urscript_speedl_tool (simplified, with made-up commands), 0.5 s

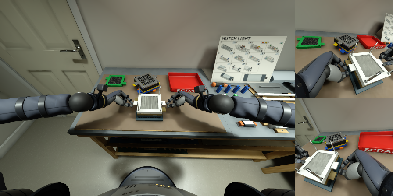R 112 404 320, -72 69 -2, 1 3 100, 0, tips 15 37 125, 16 56 125, 7 44 74, -10 40 66, -21 39 60. L -87 404 323, 72 69 -4, -2 -5 -100, 0, tips 16 -37 124, 16 -56 125, 6 -44 75, -10 -41 66, -21 -39 59. Base. Head 0 48. Camera 467, 0 74 67, 100 0 0

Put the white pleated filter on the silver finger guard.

right: speedl(in_tool([0.006, 0.000, 0.007, -0.01, 0.00, 0.01]), a=5)
right: rq_move(254)
right: set_thumb([0.000, 0.000, 0.000])
right: set_index([0.000, 0.000, 0.000])
right: set_middle([0.000, 0.000, 0.000])
right: set_ring([0.000, 0.000, 0.000])
right: set_little([0.000, 0.000, 0.000])
left: speedl(in_tool([0.004, -0.001, 0.007, 0.00, 0.00, 0.00]), a=5)
left: rq_move(254)
left: set_thumb([0.000, 0.000, 0.000])
left: set_index([0.000, 0.000, 0.000])
left: set_middle([0.000, 0.000, 0.000])
left: set_ring([0.000, 0.000, 0.000])
left: set_little([0.000, 0.000, 0.000])
set_base([0.000, 0.000, 0.000])
set_head([0.00, 0.00])
